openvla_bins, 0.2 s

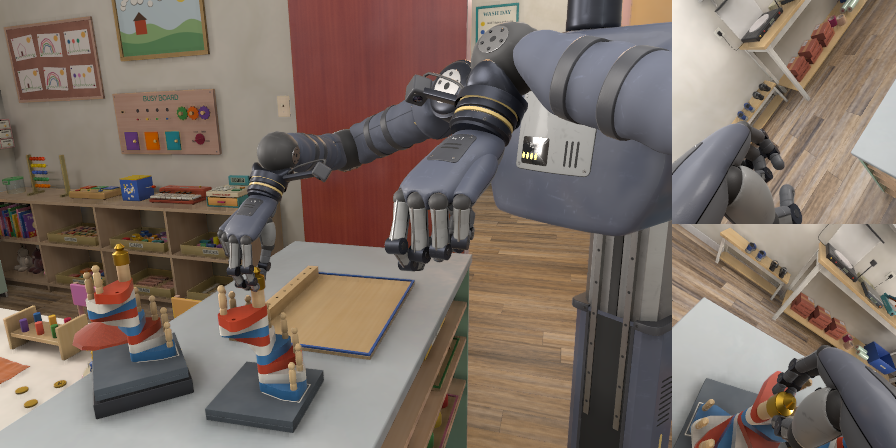R -130 92 879, 6 96 26, -52 25 -82, 17, tips 10 31 123, 24 63 125, 7 64 125, -10 42 56, -22 42 51. L 94 45 526, 5 96 27, 74 -21 64, 9, tips 18 -30 106, 18 -64 107, 7 -44 74, -10 -40 66, -22 -39 59. Base. Camera 541, -5 -96 -26

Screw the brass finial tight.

128 128 128 129 130 130 6 129 130 127 128 128 128 128 127 128 128 128 128 128 128 128 128 128 128 128 128 128 25 128 128 128 128 128 128 128 128 128 128 128 128 128 128 128 128 128 128
